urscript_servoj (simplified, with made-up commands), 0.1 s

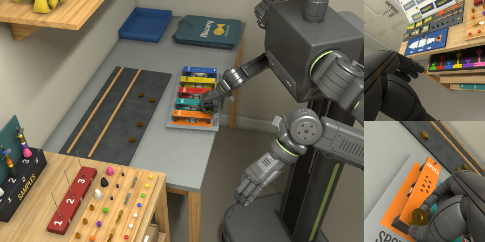R joints -39 25 -12 135 -20 -70 59, 272 -247 886, 0 0 -100, 88 -47 0, 11, tips 13 22 104, 13 54 105, 6 38 53, -9 35 47, -18 35 43. L joints 117 104 -102 136 -109 77 -137, 380 390 1194, 0 0 -100, -99 -17 0, 81, tips 13 10 103, 18 -89 104, 3 -90 105, -11 -90 102, -24 -88 86. Torso joints 861. Base. Camera 698 927 1963, -19 -72 -67, -96 27 -2
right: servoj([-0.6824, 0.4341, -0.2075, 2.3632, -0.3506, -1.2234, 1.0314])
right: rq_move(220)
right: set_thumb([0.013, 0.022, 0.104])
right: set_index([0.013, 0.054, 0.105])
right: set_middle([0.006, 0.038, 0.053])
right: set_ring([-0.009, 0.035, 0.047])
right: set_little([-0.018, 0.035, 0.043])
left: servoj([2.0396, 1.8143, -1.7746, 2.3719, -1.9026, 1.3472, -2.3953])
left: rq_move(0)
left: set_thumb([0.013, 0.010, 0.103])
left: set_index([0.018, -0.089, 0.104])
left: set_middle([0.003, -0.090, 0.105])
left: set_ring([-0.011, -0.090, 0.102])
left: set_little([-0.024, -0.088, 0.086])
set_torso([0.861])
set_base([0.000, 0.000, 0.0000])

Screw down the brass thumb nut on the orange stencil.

right: servoj([-0.6792, 0.4295, -0.2102, 2.3630, -0.3549, -1.2281, 1.0318])
right: rq_move(255)
right: set_thumb([0.015, 0.030, 0.102])
right: set_index([0.014, 0.047, 0.103])
left: servoj([2.0394, 1.8148, -1.7750, 2.3715, -1.9029, 1.3462, -2.3959])
set_base([0.000, 0.000, 0.0001])
